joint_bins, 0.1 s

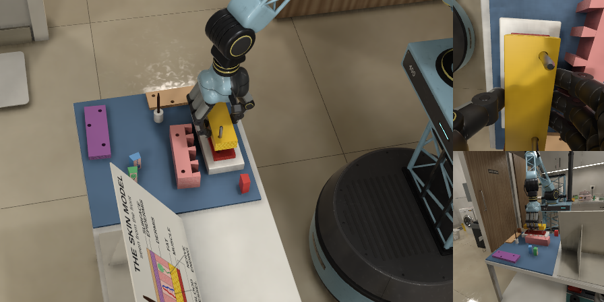R joints 24 33 32 106 -24 46 19, 701 4 920, 2 0 -100, 100 3 2, 48, tips 0 -37 176, 30 35 178, 0 34 178, -30 34 178. Torso joints 444. Camera 1026 1064 2237, -19 -58 -79, -97 22 7

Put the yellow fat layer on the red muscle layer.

128 128 128 128 128 128 128 56 128 128 128 128 128 128 128 128 128 128 128 128 121
